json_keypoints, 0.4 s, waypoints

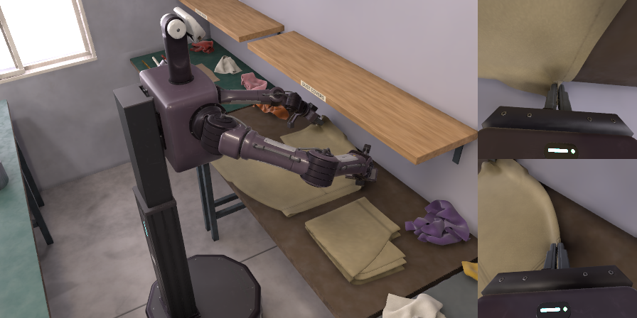R 649 -209 38, 47 49 -73, 72 -70 -1, 3. L 743 198 45, 71 -2 -71, 2 100 -1, 3. Base. Camera -330 -1257 1176, 33 73 -59, 89 -45 -7
{"right": {"points": [592.3, -267.9, 125.8, 640.7, -200.8, 38.1, 657.0, -216.7, 37.9]}, "left": {"points": [657.8, 200.6, 130.1, 742.8, 209.7, 45.1, 742.4, 186.3, 45.4]}, "base": [0.0, 0.0, 0.000]}

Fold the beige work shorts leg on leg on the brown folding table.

{"right": {"points": [588.5, -267.7, 129.0, 638.0, -201.8, 41.2, 652.5, -215.9, 41.1]}, "left": {"points": [652.9, 200.6, 135.6, 737.8, 208.4, 50.6, 737.5, 188.4, 50.8]}, "base": [0.4, 0.2, 0.001]}
